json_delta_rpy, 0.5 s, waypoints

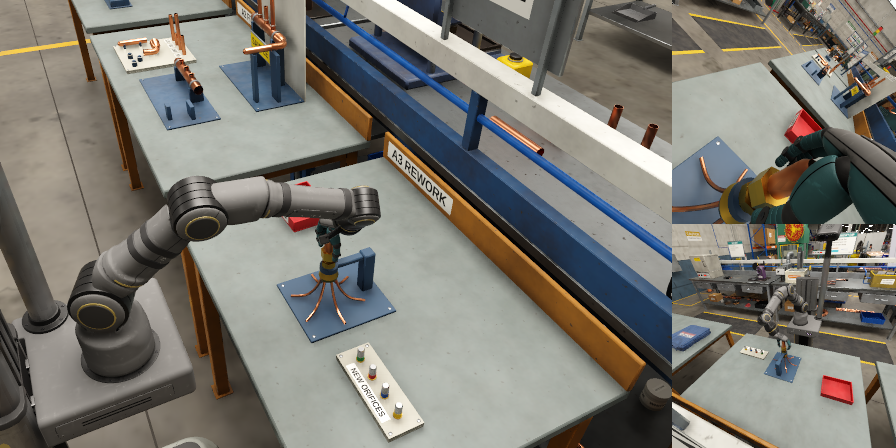R 528 13 163, 0 -1 -100, 2 100 -1, 44, tips 14 11 105, 20 69 105, 6 67 106. Base. Camera 64 -849 1024, 38 68 -63, 89 -46 3

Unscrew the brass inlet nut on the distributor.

{"arm": {"position": {"x": -1.4, "y": -1.0, "z": -0.6}, "rotation": {"roll": 0.1, "pitch": 0.1, "yaw": -67.9}, "thumb": {"thumb_x": -1.0, "thumb_y": 0.0, "thumb_z": 0.0}, "index": {"index_x": -0.3, "index_y": -1.0, "index_z": 0.0}, "middle": {"middle_x": 0.0, "middle_y": 0.9, "middle_z": -0.1}}, "base": {"forward": -0.2, "left": -0.1, "turn_left": 0.0}}
